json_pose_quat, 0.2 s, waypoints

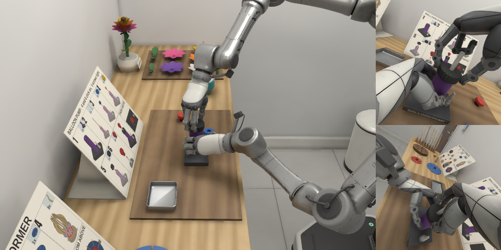R 698 11 148, 0 0 -100, 37 93 0, 48, tips 13 18 134, 26 82 135, 6 83 135, -11 47 60. L 701 9 80, 43 -75 -50, -87 -49 -1, 38, tips 14 -23 134, 25 -76 135, 7 -79 135, -11 -78 131. Base. Camera 569 1084 906, 12 -81 -58, -99 -14 -2
{"right": {"position": [0.698, 0.011, 0.148], "rotation": [0.001, 0.189, 0.982, 0.001], "gripper": 0.048, "thumb": [0.013, 0.018, 0.134], "index": [0.026, 0.082, 0.135], "middle": [0.006, 0.083, 0.135], "ring": [-0.011, 0.047, 0.060]}, "left": {"position": [0.701, 0.009, 0.080], "rotation": [0.251, 0.746, -0.438, 0.433], "gripper": 0.038, "thumb": [0.014, -0.023, 0.134], "index": [0.025, -0.076, 0.135], "middle": [0.007, -0.079, 0.135], "ring": [-0.011, -0.078, 0.131]}, "base": [0.000, 0.000, 0.000]}

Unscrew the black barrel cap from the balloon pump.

{"right": {"position": [0.701, 0.010, 0.147], "rotation": [0.001, 0.122, 0.993, 0.000], "gripper": 0.034, "thumb": [0.016, 0.055, 0.124], "index": [0.024, 0.065, 0.131], "middle": [0.006, 0.066, 0.130]}, "left": {"position": [0.701, 0.010, 0.073], "rotation": [0.251, 0.748, -0.437, 0.432], "gripper": 0.024, "thumb": [0.014, -0.056, 0.123], "index": [0.023, -0.056, 0.130], "middle": [0.006, -0.067, 0.132], "ring": [-0.011, -0.072, 0.130]}}
